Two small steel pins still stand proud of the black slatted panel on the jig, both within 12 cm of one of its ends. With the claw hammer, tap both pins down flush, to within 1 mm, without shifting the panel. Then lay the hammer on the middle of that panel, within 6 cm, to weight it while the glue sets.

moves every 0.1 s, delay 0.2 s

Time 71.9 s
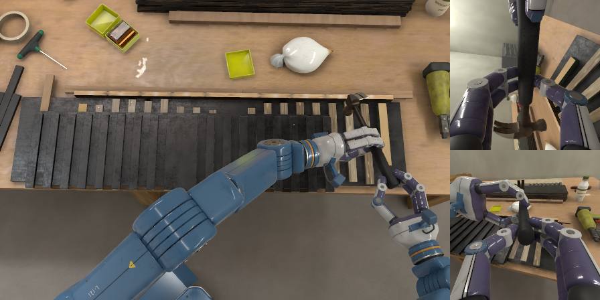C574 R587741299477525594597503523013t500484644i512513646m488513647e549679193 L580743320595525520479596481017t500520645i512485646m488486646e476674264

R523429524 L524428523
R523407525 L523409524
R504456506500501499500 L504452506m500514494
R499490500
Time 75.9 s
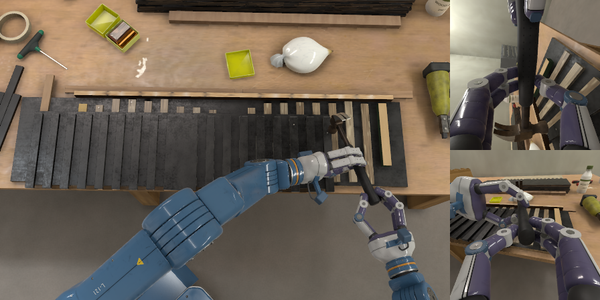C574 R582755293479523595598501521013t500484644i512514647m488513647e551686196 L575758314595523519480596483016t500520645i512486646m488487646e480683267

R505457507t500520491i500477487 L505453506m500512495
R499489500
R501501501 L501499500501500500500
hold
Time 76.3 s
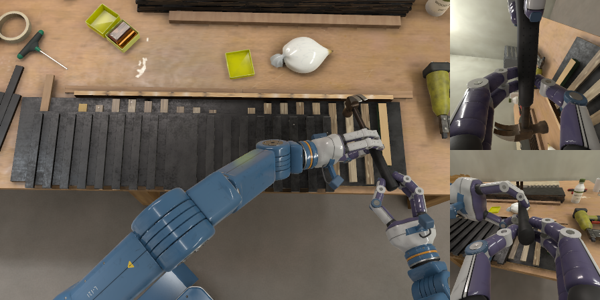C574 R586739298480523595598501521013t500484644i512514647m488513647e548678193 L580741319596523518480597483016t500520645i512486646m488487646e476674264

hold
R477560477500500499500 L477559475
R464605464 L463604463
R490535490 L488538488500499501500m500515494
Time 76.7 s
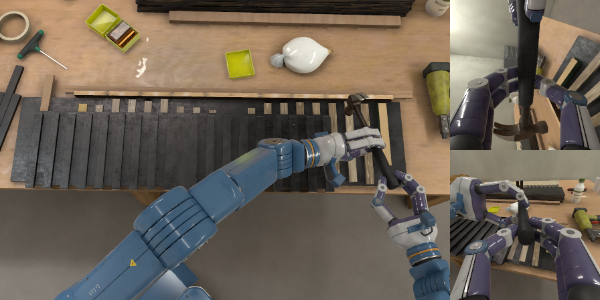C574 R587740299480523595598501520013t500484644i512513646m488513647e548678193 L581742320596523519480597483016t500520645i512486646m488487646e476674264

R524429525 L525428523m500512495
R523409524 L524410523i500521490m500514494
R505453507 L505450506
hold
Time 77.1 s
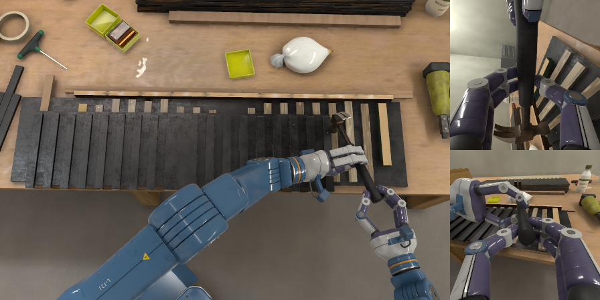C574 R586751297479524595598502521013t500484644i512514646m488513647e549681194 L579754318595523519480597483016t500519645i512485646m488487646e478678265

hold
R500499514 L501498513500500500500
R497492522 L497491520
R494492517501500500500 L494490516
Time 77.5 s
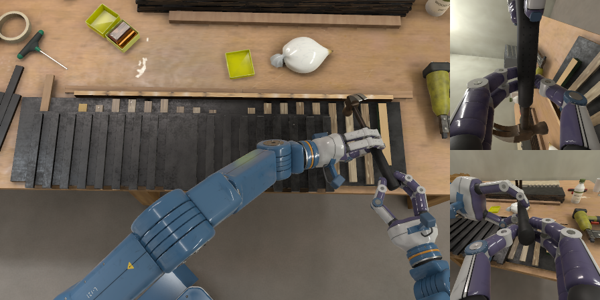C574 R587739299479524595598501521013t500484644i512514646m488513647e548679193 L581742320595523519480597483016t500519645i512486646m488487646e476674264

R495496507
L499497498
hold
hold
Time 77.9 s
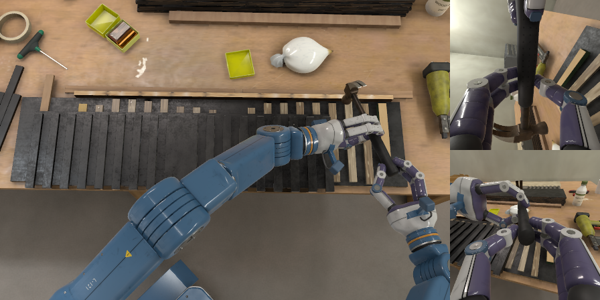C574 R587738306479524595598501522013t500484644i512514646m488513647e547682196 L580740327596523519480597483016t500519645i512486646m488487646e474676268

R488505492499501500500 L488504490499500500500
R480513484497501501500t500520492i500477488m500481491 L480512483498500501500
R473518478496501501500 L473519476497501501500
R470520476496501501500 L471521474497501501500m500512495
